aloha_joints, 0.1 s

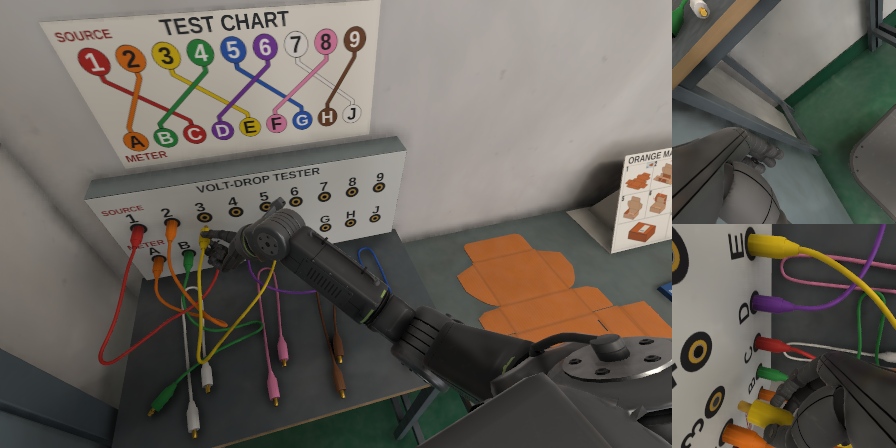R joints 27 9 -30 91 38 -56 169, 611 18 1081, 73 69 3, -6 10 -99, 13, tips 13 27 104, 20 53 105, 4 54 105, -9 36 47, -19 35 43. L joints -52 5 0 114 0 -45 0, 124 223 792, -34 6 -94, -94 4 34, 81, tips 13 10 103, 18 -89 104, 3 -90 105, -11 -90 102, -24 -88 86. Torso joints 904. Base. Head -26 47. Camera 124 -34 1574, 61 -30 -73, -43 -90 0
[-0.905, 0.083, -0.001, 1.996, 0.002, -0.794, 0.006, 1.00, 0.013, 0.010, 0.103, 0.018, -0.089, 0.104, 0.003, -0.090, 0.105, -0.011, -0.090, 0.102, -0.024, -0.088, 0.086, 0.474, 0.160, -0.530, 1.581, 0.659, -0.986, 2.958, 0.17, 0.013, 0.027, 0.104, 0.020, 0.053, 0.105, 0.004, 0.054, 0.105, -0.009, 0.036, 0.047, -0.019, 0.035, 0.043, 0.904, 0.000, 0.000, 0.000, -0.449, 0.820]

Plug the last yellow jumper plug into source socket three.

[-0.905, 0.083, -0.001, 1.996, 0.002, -0.794, 0.006, 1.00, 0.013, 0.010, 0.103, 0.018, -0.089, 0.104, 0.003, -0.090, 0.105, -0.011, -0.090, 0.102, -0.024, -0.088, 0.086, 0.475, 0.158, -0.530, 1.577, 0.657, -0.985, 2.958, 0.00, 0.014, 0.051, 0.093, 0.018, 0.040, 0.101, 0.004, 0.041, 0.099, -0.009, 0.036, 0.047, -0.018, 0.036, 0.043, 0.904, 0.000, 0.000, 0.000, -0.448, 0.820]
